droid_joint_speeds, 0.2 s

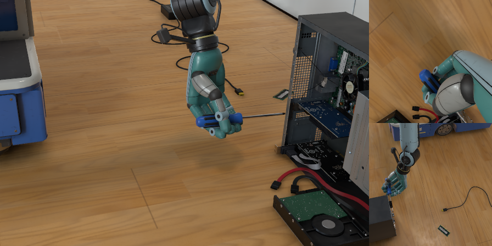R joints -83 79 58 18 -60 26 -59, 462 610 83, 84 25 -48, -46 -13 -88, 0, tips 20 54 144, 27 65 148, 5 60 147, -15 66 145, -33 72 131. Camera 1283 236 573, -83 29 -47, 32 95 3

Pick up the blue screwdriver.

[0.00, 0.01, -0.02, 0.00, 0.01, 0.00, -0.01, 1.00, 0.000, 0.000, 0.000, 0.000, 0.000, 0.000, 0.000, 0.000, 0.000, 0.000, -0.007, -0.005, 0.000, 0.000, 0.000]
